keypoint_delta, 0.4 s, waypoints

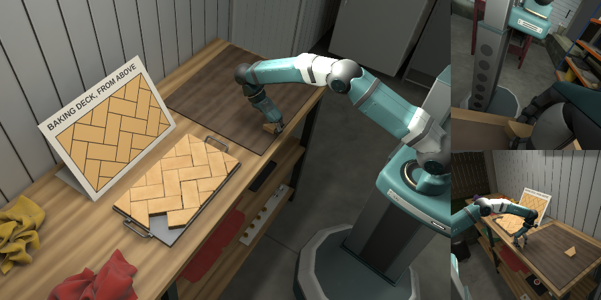R 214 1068 1044, 24 95 19, 54 3 -84, 22, tips 15 26 124, 21 60 125, 4 67 125. Base. Camera 1114, 2 76 65, 100 -3 0

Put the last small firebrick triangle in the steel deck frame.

R500469500509500487492499513t501511498i500493498m500496499
